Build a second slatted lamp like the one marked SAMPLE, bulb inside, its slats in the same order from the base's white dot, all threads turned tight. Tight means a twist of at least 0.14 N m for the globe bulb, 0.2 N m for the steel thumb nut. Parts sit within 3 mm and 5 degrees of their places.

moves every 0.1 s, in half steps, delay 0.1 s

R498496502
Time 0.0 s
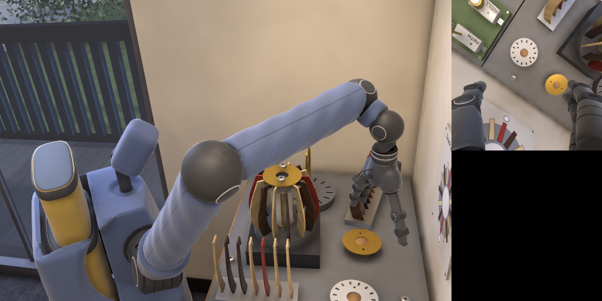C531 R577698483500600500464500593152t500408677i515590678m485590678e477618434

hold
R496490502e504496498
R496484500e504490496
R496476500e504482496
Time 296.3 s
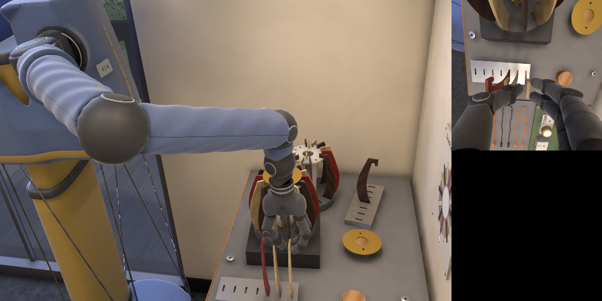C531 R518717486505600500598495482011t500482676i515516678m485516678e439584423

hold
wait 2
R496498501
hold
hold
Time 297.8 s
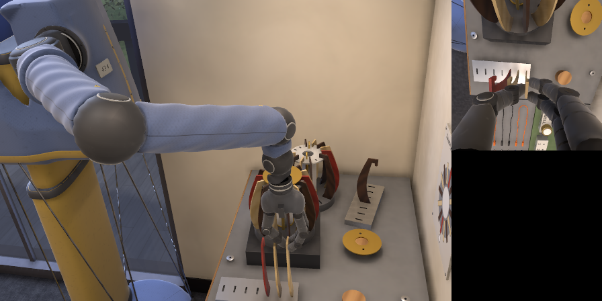C531 R517714486506600500598494482000t500488676i515511677m485510678e438583422

R497470503
R497484503t500527485m500477489
hold
hold
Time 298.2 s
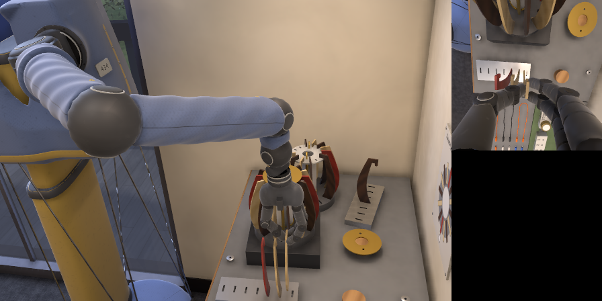C531 R516709487506600500598495482000t500489675i515510677m485510678e436580422

R498472501
R498442501
R497408503e484460497
R497384503e483446500
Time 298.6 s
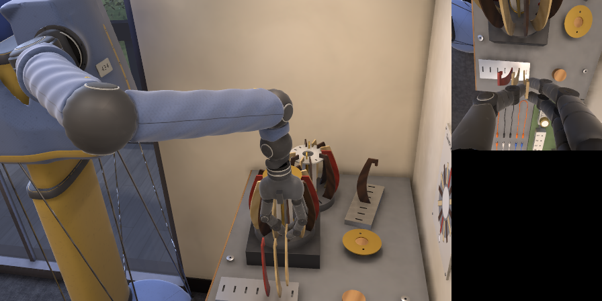C531 R516702486506600500598494482000t500489675i515510677m485510678e435578421

R499368503e481444500
R499364503499500503500e481444500
R499364503e482444502
R499364504499498503500e482444504
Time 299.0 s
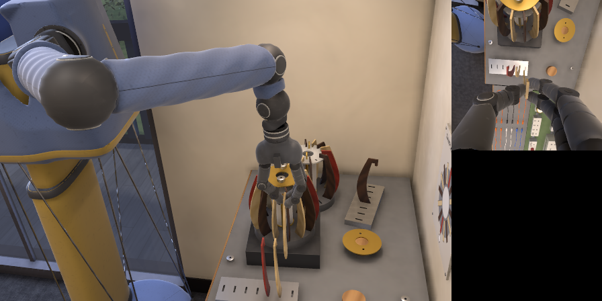C531 R516674486506600500598494482000t500489675i515510677m485510678e430566421

R501366515499490503500e491442512
R502370531499480503500e503440520
R507388563498456501500e522442533
R512414595498432501500e539440545
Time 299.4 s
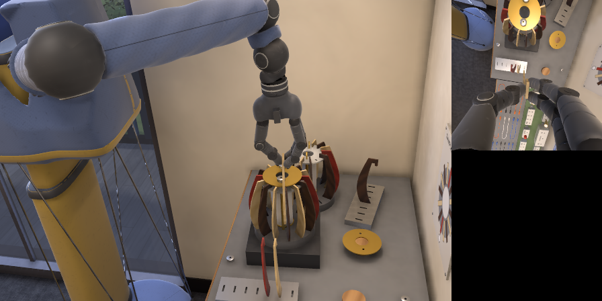C531 R517647490506600501600494493000t500489675i515510677m485510678e427553423

R517448615500416500500e546414564
R518476619500412500500e547410573
R518490623500408500500e555436572
R517496627502404499500e562466567
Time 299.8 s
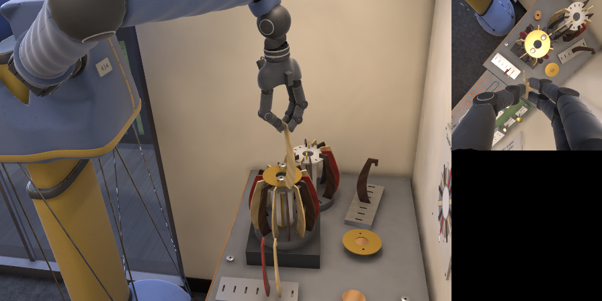C531 R521638514505600503585494552000t500489675i515510677m485510678e437535436

R517498627502404499500e567478570
R517498627502404499500e570480577
R519496631502402499500e570480584
R519496633502402499500e566476591
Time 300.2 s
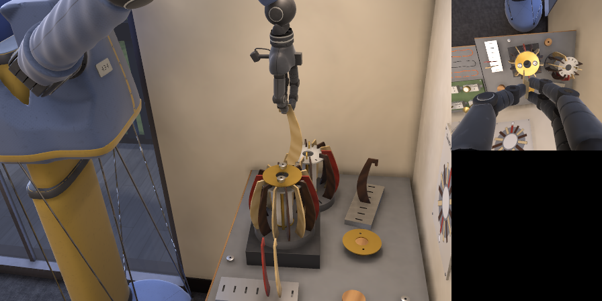C531 R525638541501600506530494595000t500489675i515510677m485510678e451527454

R519496633502402499500e564476598
R519496631502404499500e561482601
R519496631502404499500e562494603
R516498630502404499500e556492610
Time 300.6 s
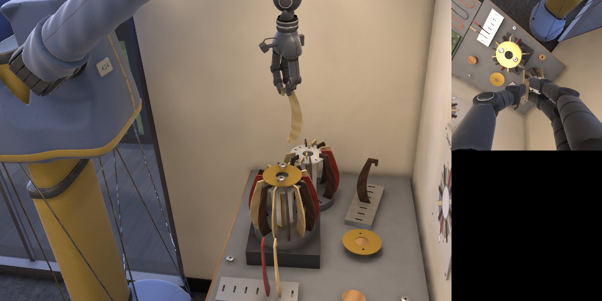C531 R530637569496600506458493591000t500489675i515510677m485510678e466521477

R516498630502404499500e545482622
R518496629501402497500e536476632
R517496632501402497500e530478640
R517500632502404499500e523480644
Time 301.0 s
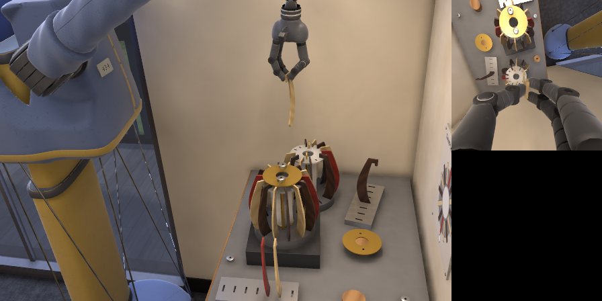C531 R534637596493600503409493540000t500489675i515510677m485510678e476517505

R516518628502408499500e522492645
R515542620501414497500e521508637
R509576597501432497500e528534609
R502604567502456499500e537556576
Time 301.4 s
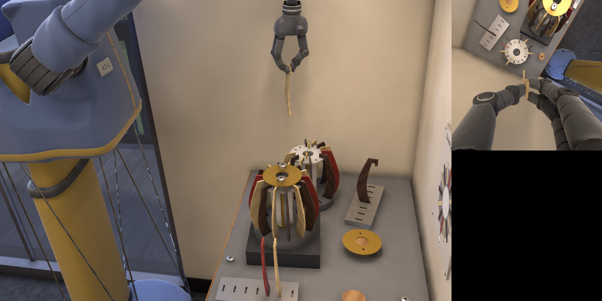C531 R538644623492600498404492475000t500489675i515510677m485510678e481514537

R498622537502478499500
R498628518501492497500
R494622508
R493612505
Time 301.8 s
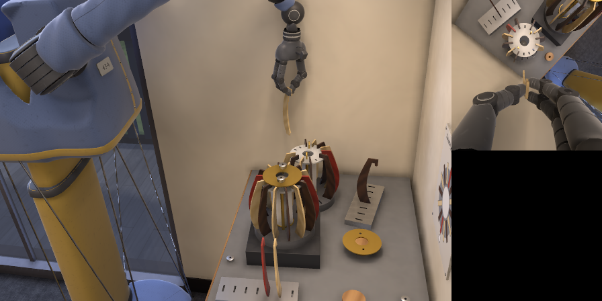C531 R538670631492600497409491460000t500489675i515510677m485510678e489528550

R492598507e529568509
R494586506e529572503
R496582506e533586491
R497580503e530584494
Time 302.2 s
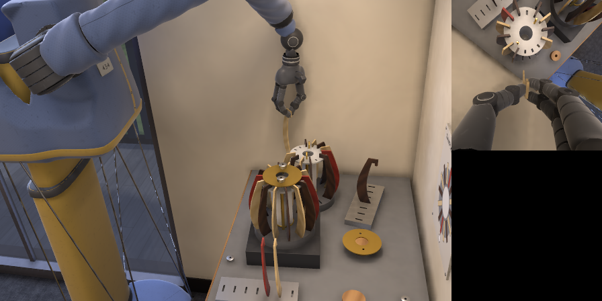C531 R537691632493600497409492460000t500489675i515510677m485510678e495543552

R497570503e519564506
R495552504e515554501
R495528504e511540494
hold
